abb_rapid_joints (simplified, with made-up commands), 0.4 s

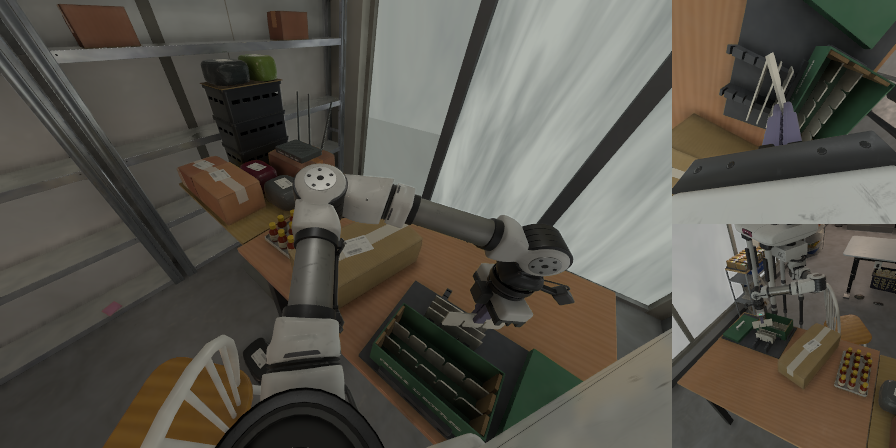R joints 14 105 91 117 77 82 -15, 362 -414 181, 0 0 -100, -90 43 0, 2. Torso joints 621. Base. Head -21 41. Camera 249 -30 670, 70 -26 -66, -35 -94 0
MoveAbsJ [14.3,105.2,90.9,117.4,77.1,82.4,-15.3], v10, fine, tool0;
g_MoveTo 1.7;
Set_torso [620.7];
Set_base [0.0,0.0,0.0];
Set_head [-20.5,41.3];

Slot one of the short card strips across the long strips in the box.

MoveAbsJ [14.0,107.6,90.8,123.6,75.3,80.0,-39.0], v100, fine, tool0;
g_MoveTo 0.0;
Set_base [-0.2,0.1,0.0];
Set_head [-20.4,41.4];
